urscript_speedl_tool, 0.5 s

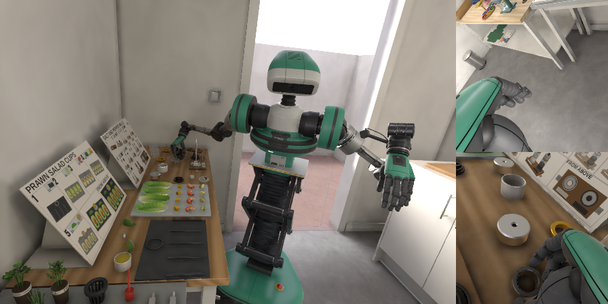R -268 588 1510, 26 93 -26, -70 -1 -71, 29, tips 15 16 125, 15 77 126, 6 43 74, -10 40 66, -21 39 60. L 520 333 664, 0 100 0, 38 0 93, 96, tips 15 12 123, 21 -106 124, 4 -106 125, -13 -107 122, -28 -104 102. Base. Camera 1397, 3 33 94, 100 -10 0

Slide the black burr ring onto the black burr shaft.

speedl(in_tool([0.000, 0.000, 0.000, 0.00, 0.00, 0.00]), a=5) # right
rq_move(238) # right
set_thumb([0.002, 0.017, -0.005]) # right
set_index([0.002, -0.016, -0.004]) # right
set_middle([0.000, 0.000, -0.010]) # right
set_ring([0.000, 0.000, -0.009]) # right
set_little([0.002, -0.001, -0.007]) # right
speedl(in_tool([0.000, 0.000, 0.000, 0.00, 0.00, 0.00]), a=5) # left
rq_move(0) # left
set_thumb([0.000, 0.000, 0.000]) # left
set_index([0.000, 0.000, 0.000]) # left
set_middle([0.000, 0.000, 0.000]) # left
set_ring([0.000, 0.000, 0.000]) # left
set_little([0.000, 0.000, 0.000]) # left
set_base([0.000, 0.000, 0.000])
